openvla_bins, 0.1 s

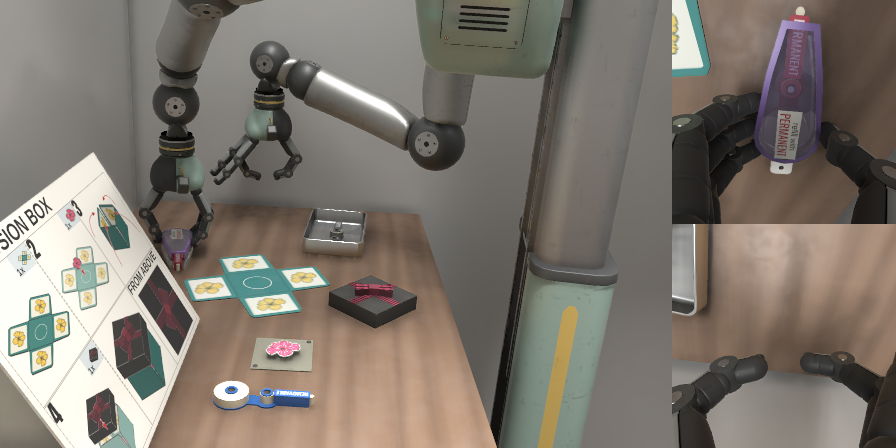R -138 -90 1410, -6 93 36, -97 3 -24, 24, tips 0 -22 129, 23 98 133, 0 20 130, -23 102 129. L -279 18 1246, -6 94 34, -97 3 -24, 48, tips 0 36 145, 23 -26 146, 0 -29 146, -23 -24 146. Base. Camera 504, 6 -94 -35

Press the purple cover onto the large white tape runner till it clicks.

128 128 128 128 128 128 48 128 128 128 128 128 128 128 128 128 128 128 128 128 129 128 128 128 128 67 128 128 128 128 128 128 128 128 128 128 128 128 128 128 128
